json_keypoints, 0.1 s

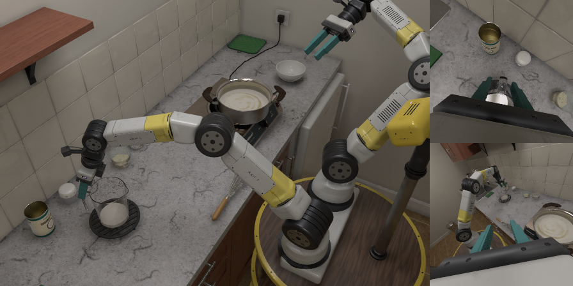R 281 -296 483, 40 73 -56, 82 -56 -13, 46. L 781 374 160, 32 13 -94, 38 -92 0, 50. Camera -74 961 1205, 38 -64 -67, -86 -51 -1
{"right": {"points": [232.5, -383.2, 549.9, 253.4, -277.6, 487.4, 307.6, -314.4, 478.5]}, "left": {"points": [741.9, 358.3, 272.8, 794.1, 341.9, 160.4, 767.3, 406.5, 160.3]}}

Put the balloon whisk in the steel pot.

{"right": {"points": [249.0, -340.8, 523.7, 263.8, -239.9, 452.3, 320.1, -274.0, 446.4]}, "left": {"points": [714.0, 364.3, 318.6, 765.6, 348.0, 205.9, 738.5, 412.5, 205.9]}}
